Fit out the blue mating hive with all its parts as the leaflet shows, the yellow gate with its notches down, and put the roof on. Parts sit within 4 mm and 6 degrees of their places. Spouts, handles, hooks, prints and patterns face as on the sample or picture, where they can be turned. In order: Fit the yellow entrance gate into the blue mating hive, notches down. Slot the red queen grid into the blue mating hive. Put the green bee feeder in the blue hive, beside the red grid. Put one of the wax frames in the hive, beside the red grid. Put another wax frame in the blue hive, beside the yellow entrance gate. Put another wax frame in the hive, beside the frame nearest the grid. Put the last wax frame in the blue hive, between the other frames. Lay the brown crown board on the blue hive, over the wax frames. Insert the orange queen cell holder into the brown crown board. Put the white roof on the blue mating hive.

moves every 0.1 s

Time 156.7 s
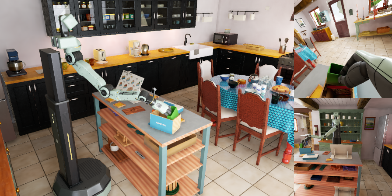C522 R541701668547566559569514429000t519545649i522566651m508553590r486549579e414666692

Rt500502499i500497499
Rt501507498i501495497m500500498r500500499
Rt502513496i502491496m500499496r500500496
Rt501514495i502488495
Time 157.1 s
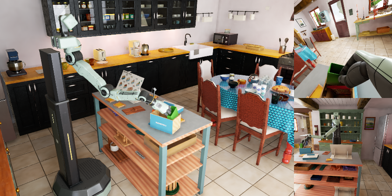C522 R541701668547566559569514429000t520548648i523564650m508552587r486549577e414666692

Rt501512496m500500496r500500496
Ri502487495m500500496r500500497
Rm500500496r500500497
Rm500500496r500501497
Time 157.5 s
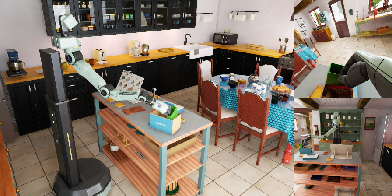C522 R541701668547566559569514429000t520548648i522564650m508552582r487549573e414666692

hold
R500498500i502488495m500500496r500501497
R500495501499500501500
R500490502497500503500m500501497r500501497
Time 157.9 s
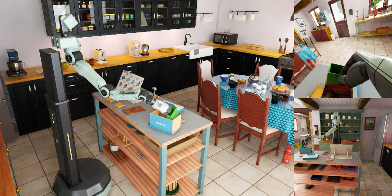C522 R541700668546567558569514429000t519548648i522564650m508552578r486550569e414666692

R500487503494500504500
R501486504491500506500
R503487505490500508500
R504488507489500508500
